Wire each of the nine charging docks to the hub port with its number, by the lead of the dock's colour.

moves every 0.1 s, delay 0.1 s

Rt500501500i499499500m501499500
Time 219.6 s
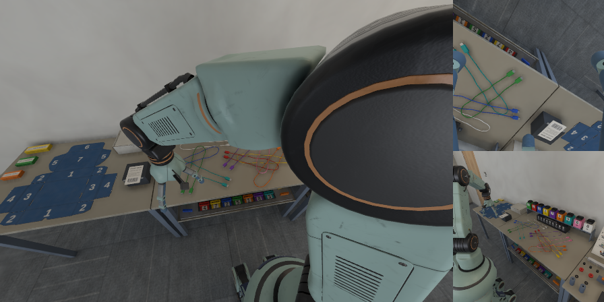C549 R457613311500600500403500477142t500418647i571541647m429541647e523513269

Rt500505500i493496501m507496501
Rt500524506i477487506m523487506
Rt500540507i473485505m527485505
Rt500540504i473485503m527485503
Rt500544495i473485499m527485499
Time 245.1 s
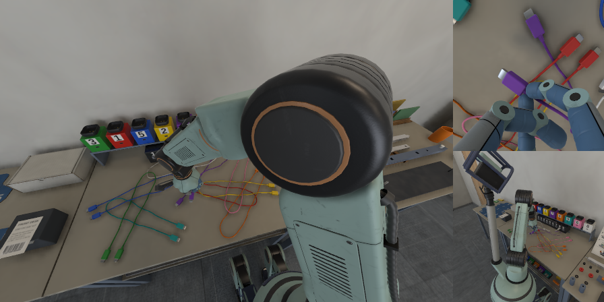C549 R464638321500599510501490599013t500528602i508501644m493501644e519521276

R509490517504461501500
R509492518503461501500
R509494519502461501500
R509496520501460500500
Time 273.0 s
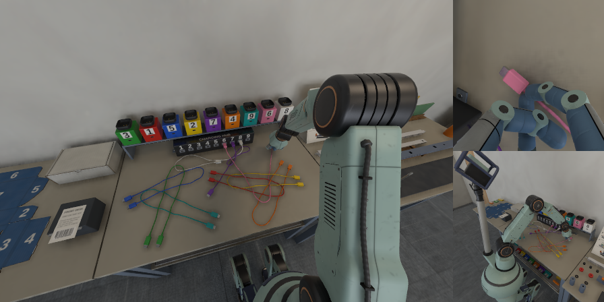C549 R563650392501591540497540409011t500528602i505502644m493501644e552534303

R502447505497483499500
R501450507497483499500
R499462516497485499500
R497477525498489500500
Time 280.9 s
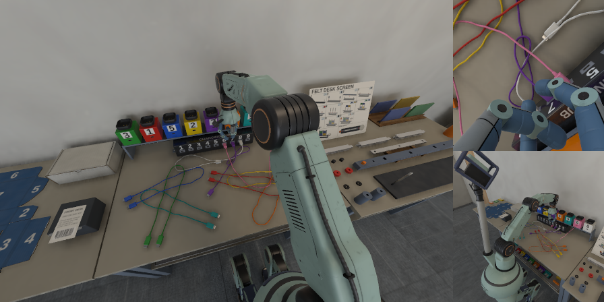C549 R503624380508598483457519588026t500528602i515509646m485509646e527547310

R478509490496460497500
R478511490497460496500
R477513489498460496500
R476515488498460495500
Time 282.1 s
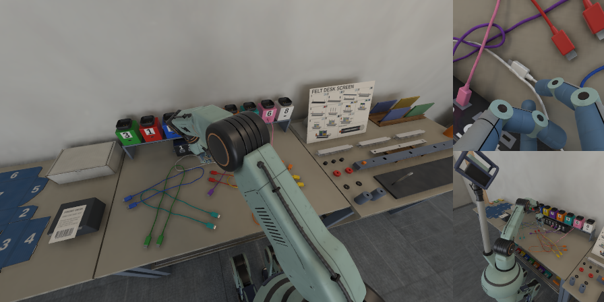C549 R479647369540591506410540487026t500528602i515509646m485509646e504554304

hold
R500500500
R499501499
R491509497500498500500
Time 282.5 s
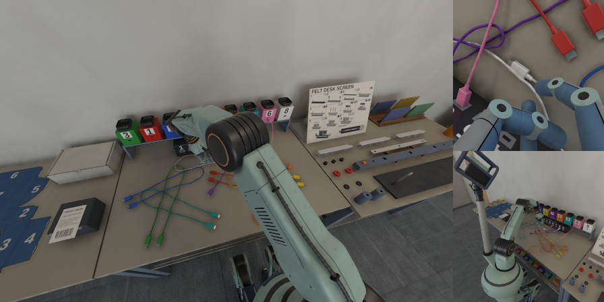C549 R479647369540591506409540487026t500528602i515509646m485509646e504554304

R484517496500497500500
R486517497
R494513499
R499509500
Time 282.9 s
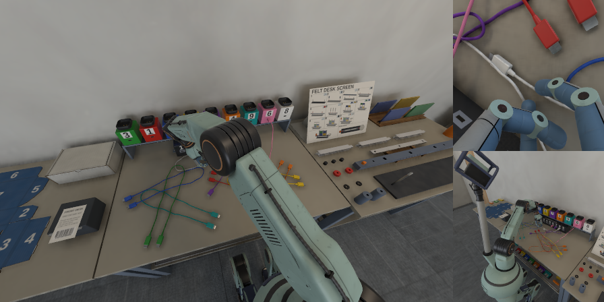C549 R474653368540591507410541485026t500528602i515509646m485509646e501558304

R502506500
R505503501
R510501502
R512500503
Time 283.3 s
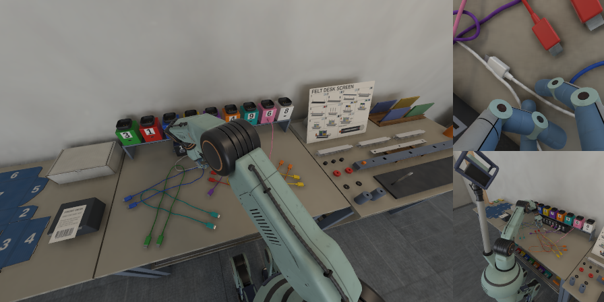C549 R475655368540591507410540485026t500528602i515508646m485509646e501559305

R513500503
R513500503
R513500503
R511500503
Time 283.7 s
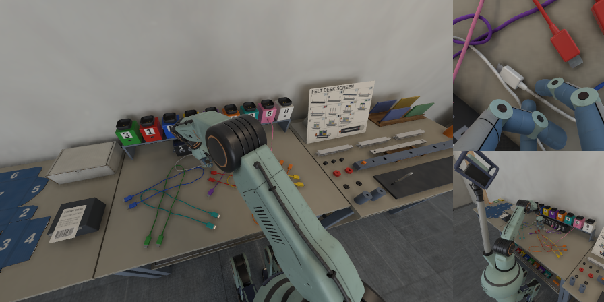C549 R481655369540591507410540485026t500528602i515508646m485509646e503557306

R509500502
R505500501
hold
hold
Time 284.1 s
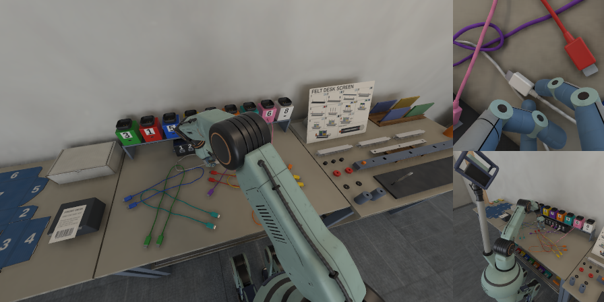C549 R484655370540591507410540485025t500528602i515508646m485509646e505556306

R500501500
hold
R500502500
Rm500500501
Ri501501501m499501501
R501501500i501502502m499502502
Ri491496500m509496500
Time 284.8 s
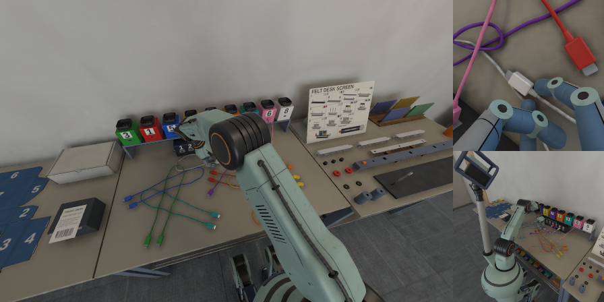C549 R484655370540591507410540485025t500528602i515508646m486508646e505556306

Ri481490491m519490491
Ri483491491m517491491
Ri487494492m512494492
Ri489499494m511499494
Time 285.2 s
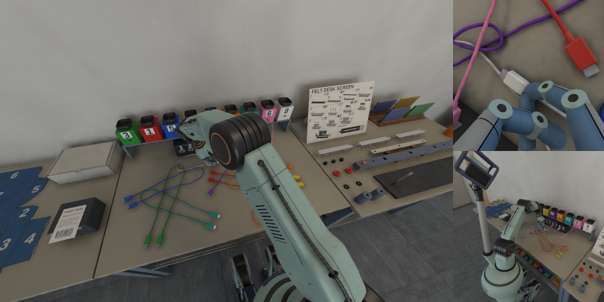C549 R484655370540591507410540485011t500528602i507501644m494501644e505556306

Ri489500495m511500495
hold
Ri490500495
Rm511498495
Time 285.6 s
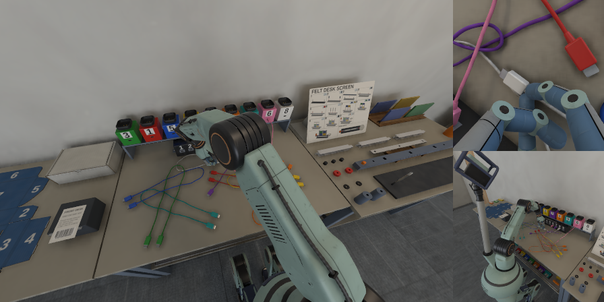C549 R484655370540591507410540485011t500528602i506501644m494501644e505556306

hold
hold
hold
hold
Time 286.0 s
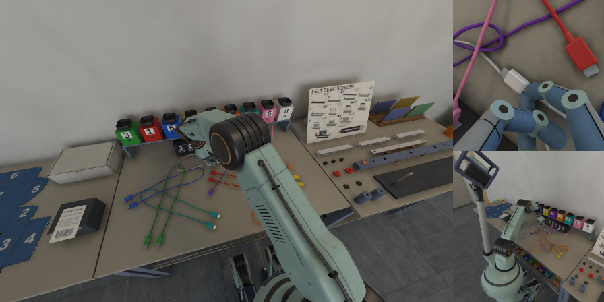C549 R484655370540591507410540485011t500528602i507501644m494501645e505556306

hold
hold
hold
hold
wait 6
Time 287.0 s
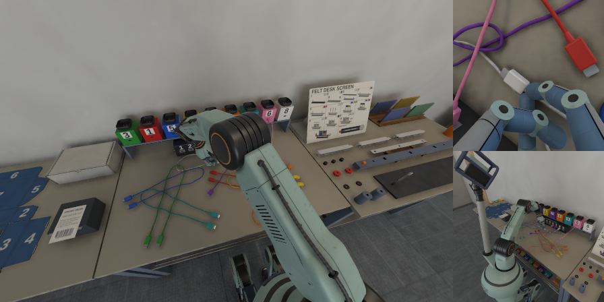C549 R484655370540591507410540485011t500528602i507502644m494501645e505556306

hold
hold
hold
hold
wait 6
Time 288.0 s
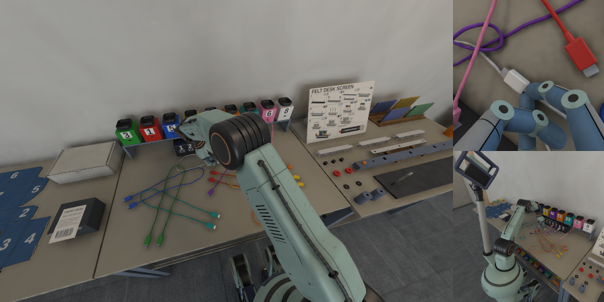C549 R484655370540591507410540485011t500528602i507502644m494501645e505556306

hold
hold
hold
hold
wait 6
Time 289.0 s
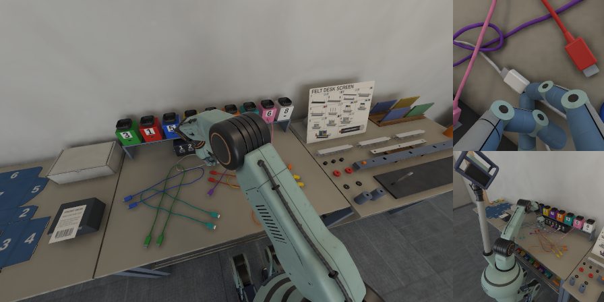C549 R484655370540591507410540485011t500528602i507502644m494501645e505556306

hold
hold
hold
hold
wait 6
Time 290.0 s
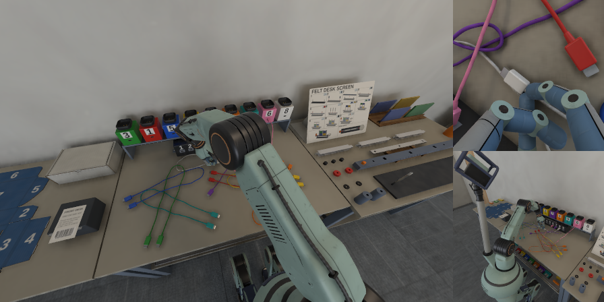C549 R484655370540591507410540485011t500528602i507502644m494501645e505556306

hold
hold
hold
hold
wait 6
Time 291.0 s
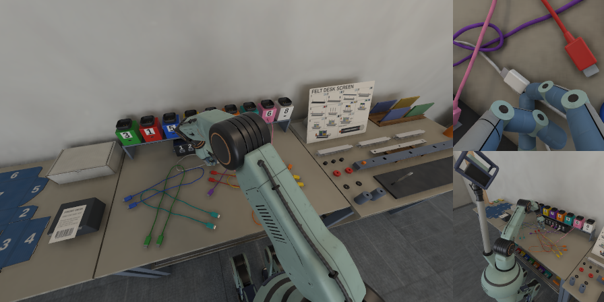C549 R484655370540591507410540485011t500528602i507502644m494501645e505556306

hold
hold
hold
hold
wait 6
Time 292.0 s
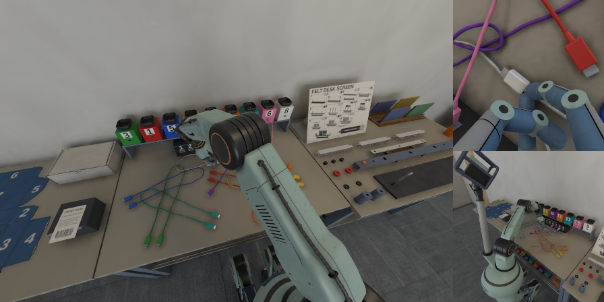C549 R484655370540591507410540485011t500528602i507502644m494501645e505556306

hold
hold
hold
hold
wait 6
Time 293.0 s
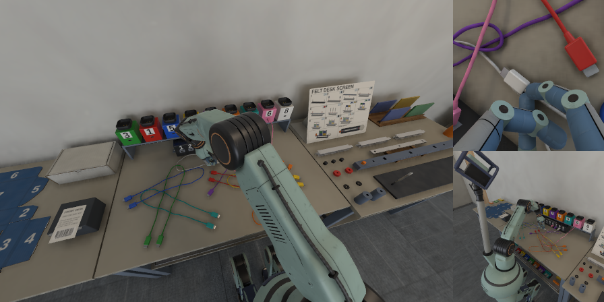C549 R484655370540591507410540485011t500528602i507502644m494501645e505556306

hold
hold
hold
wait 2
R506485500
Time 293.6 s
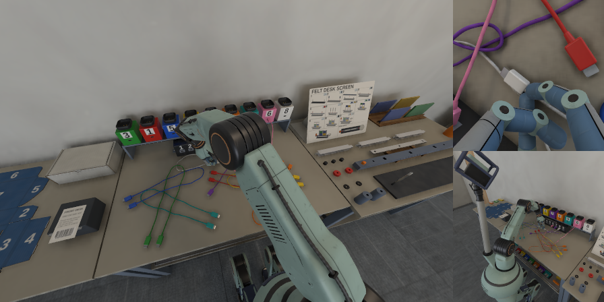C549 R484655370540591507410540485011t500528602i507502644m494501645e505556306

R514470499500502500500
R528466498500511500500
R538470498500521500500
R541476498500530500500
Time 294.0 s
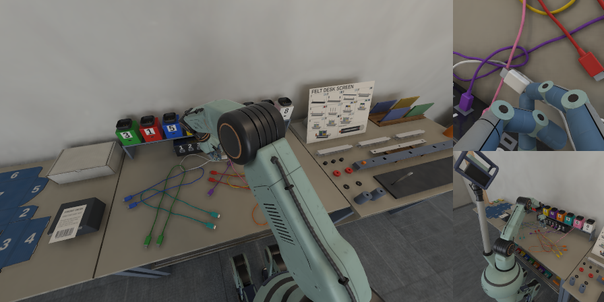C549 R493644369540592503409540495011t500528602i507502644m494501645e510549304

R539481498500535500500
R537486498499537500500
R535488498500537500500
R533489499500537500500
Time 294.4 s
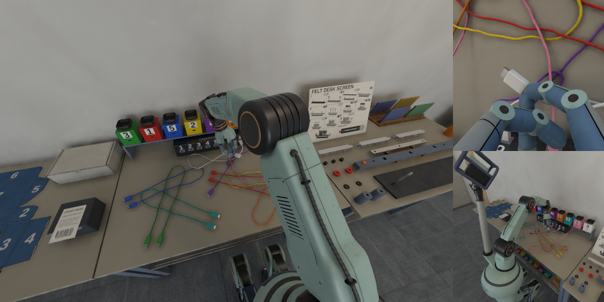C549 R509636368536592482418540541011t500528602i507502644m494501645e520545306

R532490499500538500500
R532492499500539500500
R531493499500538500500
R530493499500538500500
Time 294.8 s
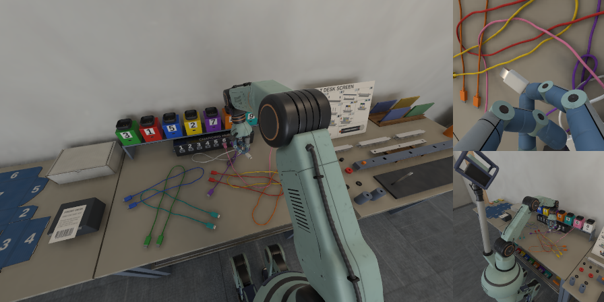C549 R523632366520592466454539580011t500528602i507502644m494501645e530544309

R529493500501538500500
R529493500501539500500
R529494499500539500500
R529495499500539500500
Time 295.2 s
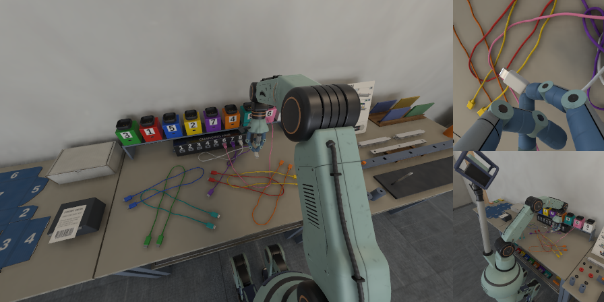C549 R535629366498592462505538592011t500528602i507501644m494501645e541542309

R528494500501538500500
R528494501501538500500
R528495502501538499500
R528495503500539499500
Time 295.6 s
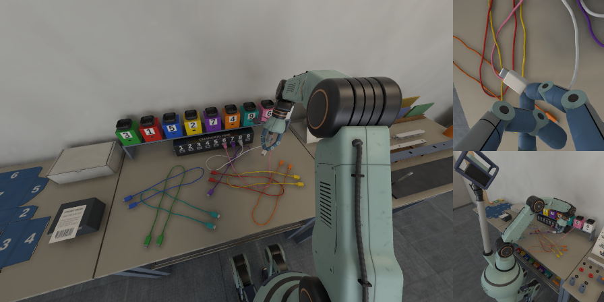C549 R546627366477593470555538574011t500528602i507501644m494501645e551537306

R528495504501539500500
R528495505501538499500
R528495506500538499500
R528496508500539499500
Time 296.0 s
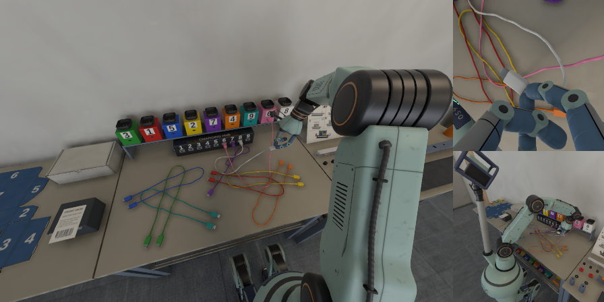C549 R558625369466593487587537532011t500528602i507501644m494501645e558532301

R528496509500538499500
R528496511501538499500
R528496514501539499500
R527496516500538499500
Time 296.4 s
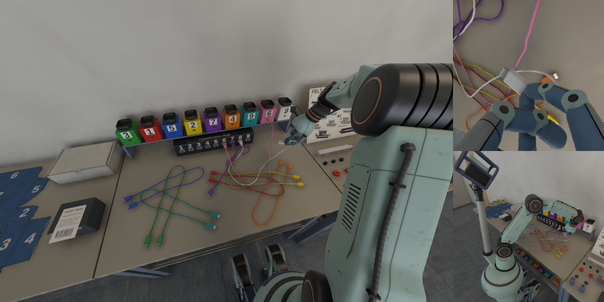C549 R571623374465593508591536478011t500528602i507502644m494501645e563529296

R527496518500538499500
R527496522500538499500
R525496527500537499500
R518496534500536499500
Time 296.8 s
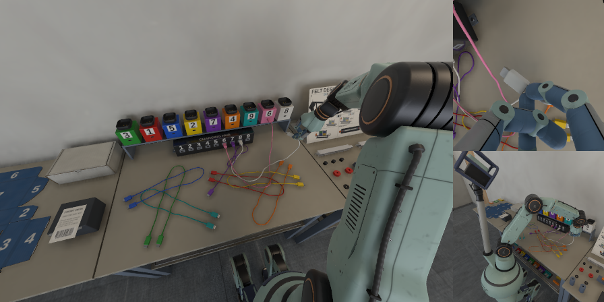C549 R583621383475594525565535433011t500528602i507502644m494501645e565528295

R511497540500535499500
R503500544500527499500
R497503545500518500500
R494505539501509500500
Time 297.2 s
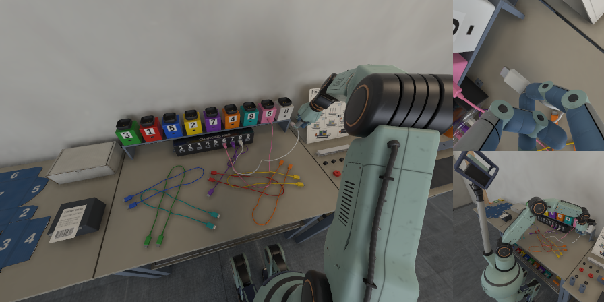C549 R587621400489594532530534411011t500528602i507502644m494501645e565534301

R494506529
R496504516
hold
hold
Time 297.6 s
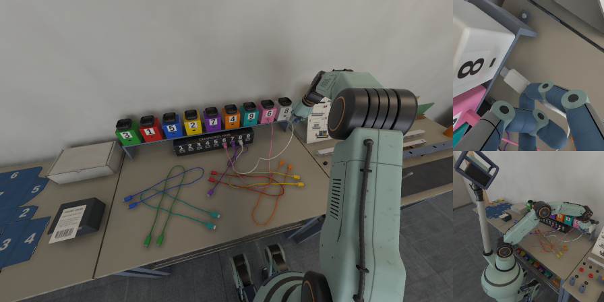C549 R585623411491594533525535410011t500528602i507502644m494501645e566543309

hold
hold
R499501503
R498501506499499499500
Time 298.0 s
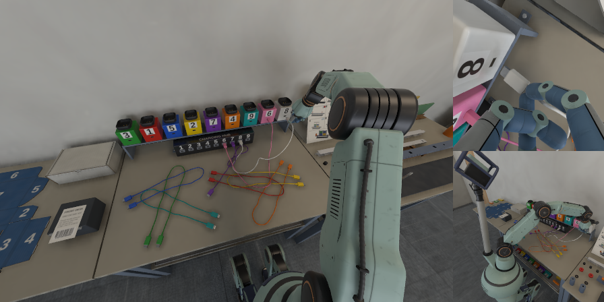C549 R585623411491594534525535410011t500528602i507502644m494501645e566543309

R497501507499498499500
R497501507500498499500
R498501506
R499500504500499500500
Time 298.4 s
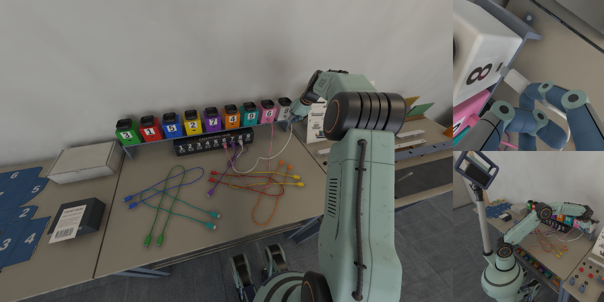C549 R584623414491594533528534410011t500528602i507502644m494501645e566546312

R499499504
R499500504
R498500505
R498499506
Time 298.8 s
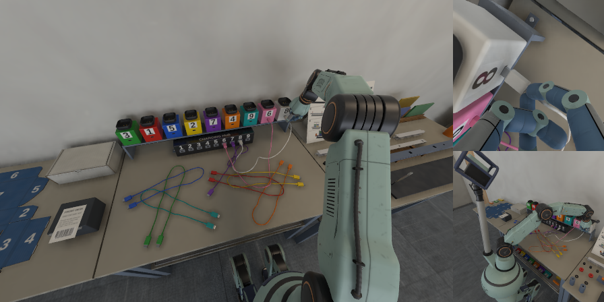C549 R584623416491594533528534410012t500528602i507503645m494502645e566548313

R498499507
R498499508
R498500508i490494494
R498500509m510492493
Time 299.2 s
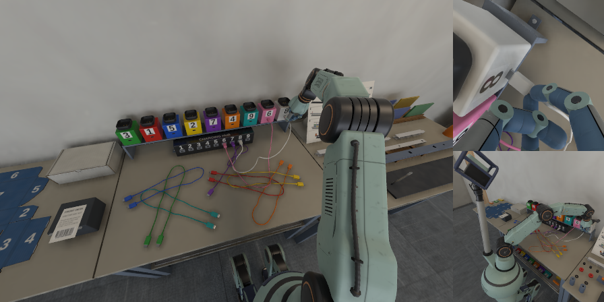C549 R583623418491594532528533410016t500528602i506508646m494507646e566550315

R497500510m510490493
R497499510i491490493m510489492
R497499511i490490493m511490493
R497500511
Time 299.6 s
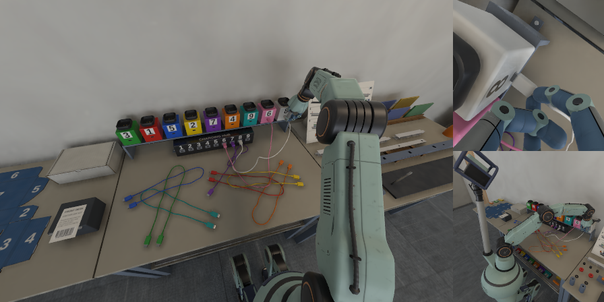C548 R583622419491594532528533410021t500528602i506512646m493511647e566553317

R497500510
hold
R498501508
hold
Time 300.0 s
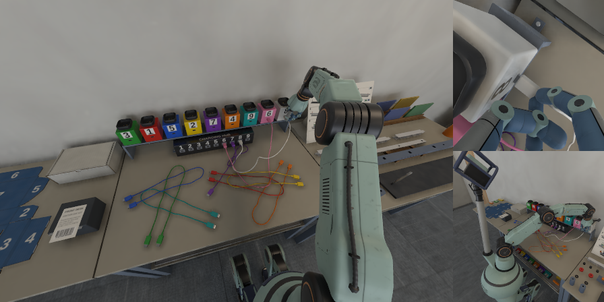C548 R583622420491595531528533410024t500528602i506515647m493514647e567555318

R498501508
R498501510
R497500511
hold
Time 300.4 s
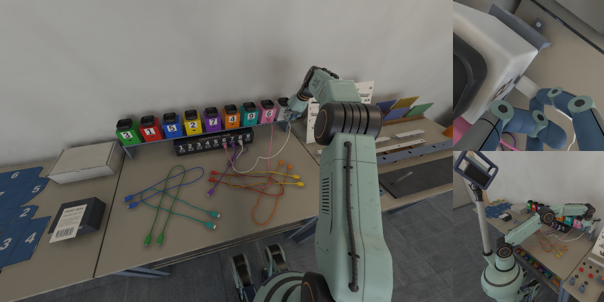C548 R583622421491595531528532410026t500528602i506517647m493516648e567556318

R497502508
hold
hold
R499502500
R501503494
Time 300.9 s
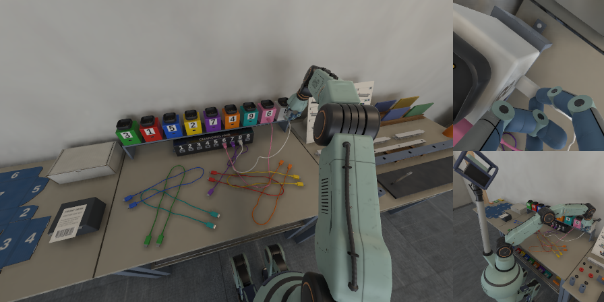C548 R583622421491595531528532410025t500528602i506516647m493515647e567557319

R501503495
Ri489492493m510492493
Ri489495494m510496494
R499500502m511496494
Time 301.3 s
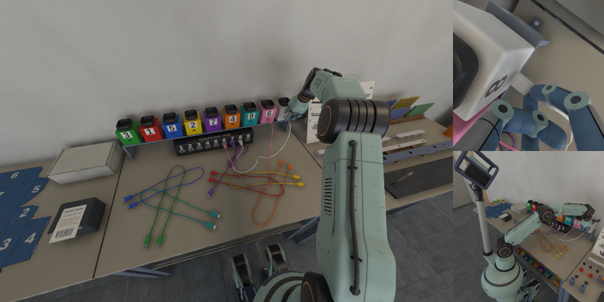C549 R583623418491594532528534410015t500528602i507507646m494506646e566552316

hold
hold
Ri505503500m495503500
Ri511506499m489506499
Rm489506499
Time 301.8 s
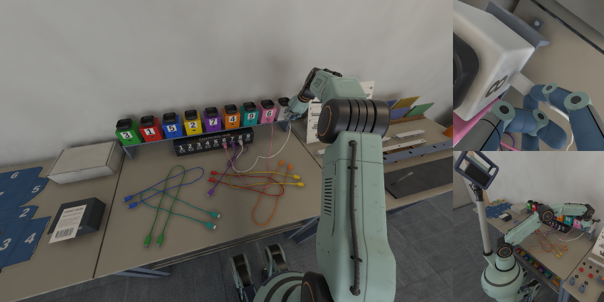C549 R583623419491594533528534410016t500528602i507508646m494507646e566552315

Ri510505500m490505500
Ri502500501m497500501
Ri499497502m501498502
Ri497496501m502497501
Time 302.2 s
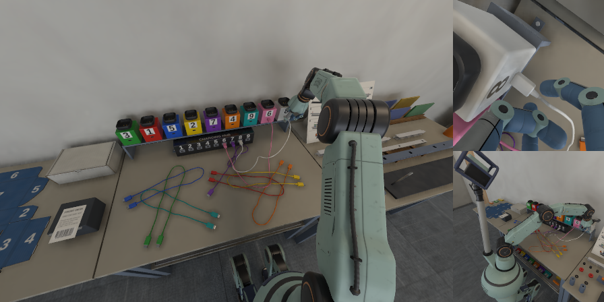C549 R583623419491594533528534410032t500528602i518513645m483512645e566552315

Ri498497501
Rm501498500
hold
hold
R490487490
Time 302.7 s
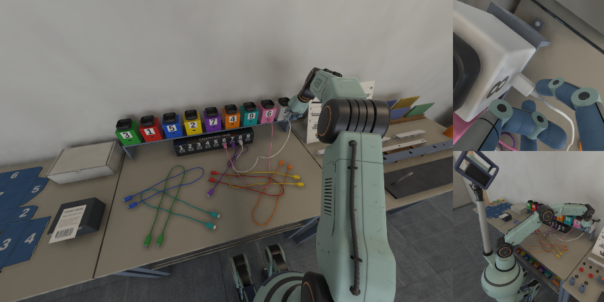C549 R583623419491594533528534410027t500528602i515509647m485509647e566552315

R479476480500499500500
R464481470500494500500
R453496464500489500500
R449504462500485501500
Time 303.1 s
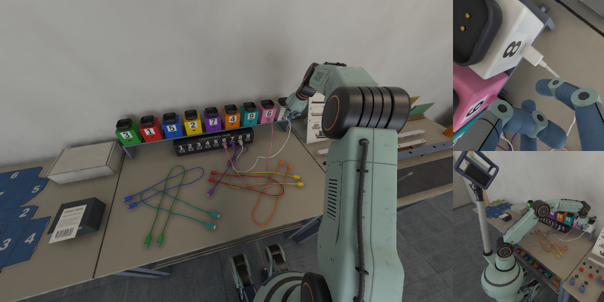C549 R574616411490594533531534412026t500528602i515509647m485509647e561540308

R449506463500483501500
R449507463500481501500
R450507464500479501500
R450507464501478502500
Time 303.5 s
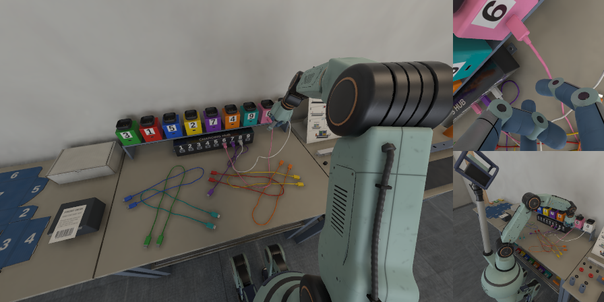C549 R552618395481593530552536422026t500528602i515509647m485509647e552528296

R451507464501478502500
R450508463500477502500
R451509464500478502500
R451512465500479502500
